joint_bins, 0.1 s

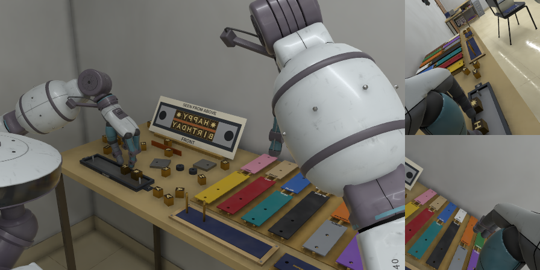R joints 163 62 -62 109 -88 110 -133, 651 -320 286, 0 0 -100, 100 0 0, 119, tips 21 -14 152, 30 130 154, 6 130 155. L joints 128 63 -55 111 119 -83 -32, 682 231 44, 1 -5 -100, -11 99 -5, 13, tips 22 -34 153, 23 -80 155, 9 -54 81. Torso joints 78. Base. Camera 24 -616 562, 71 59 -38, 64 -77 1

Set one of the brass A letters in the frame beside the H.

128 128 128 128 128 128 128 255 128 128 128 128 128 128 128 128 128 133 127 126 127 129 128 131 36 128 128 128 128 128 128 128 130 130 128 128 128 128
